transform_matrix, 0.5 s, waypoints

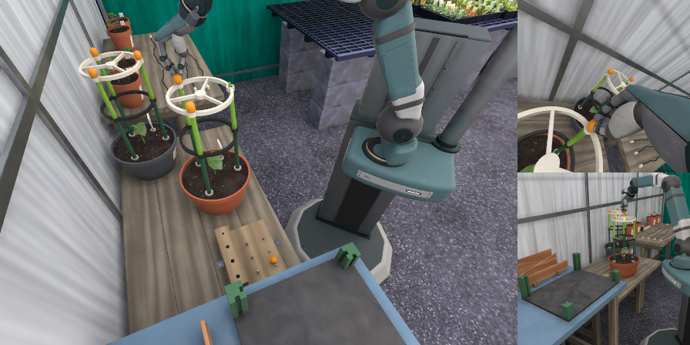R 244 -596 485, 9 1 -100, 15 -99 0, 2, tips 15 38 124, 24 55 126, 6 56 125. Base. Camera 756 -117 813, -61 -28 -74, -42 91 1
matrix: 0.985 0.149 0.089 0.244 0.149 -0.989 0.012 -0.596 0.089 0.002 -0.996 0.485; gripper: 0.002; thumb: 0.015 0.038 0.124; index: 0.024 0.055 0.126; middle: 0.006 0.056 0.125
base: 0.000 0.000 0.000

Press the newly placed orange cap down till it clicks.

matrix: 0.985 0.148 0.088 0.240 0.148 -0.989 0.012 -0.594 0.089 0.002 -0.996 0.451; gripper: 0.003
